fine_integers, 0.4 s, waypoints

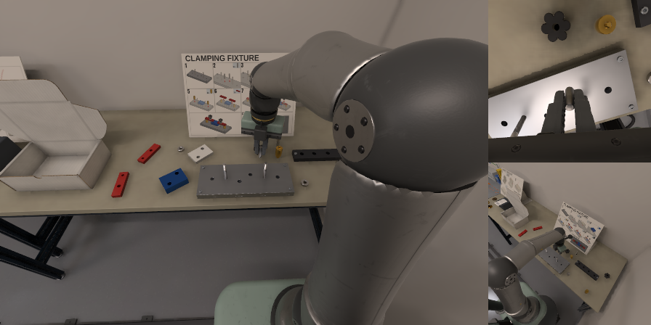R 456 80 103, 0 0 -100, -26 -96 0, 11. Camera 11 147 547, 66 -2 -75, -4 -100 0
45631,8031,10288,-31130,4163,-62,1053

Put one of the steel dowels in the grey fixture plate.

42357,11223,6811,-31116,4151,2,0
